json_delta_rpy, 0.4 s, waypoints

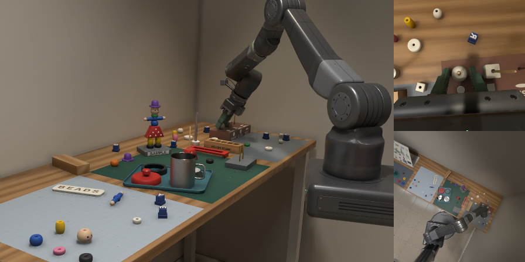R 500 -582 55, 47 -16 -87, -32 -95 0, 39. Base. Camera 222 1256 458, 20 -95 -23, -98 -21 4

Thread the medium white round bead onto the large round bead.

{"arm": {"position": {"x": 1.4, "y": 2.3, "z": 66.5}, "rotation": {"roll": -0.3, "pitch": -0.1, "yaw": -0.3}}, "base": {"forward": 0.0, "left": -0.1, "turn_left": 0.0}}
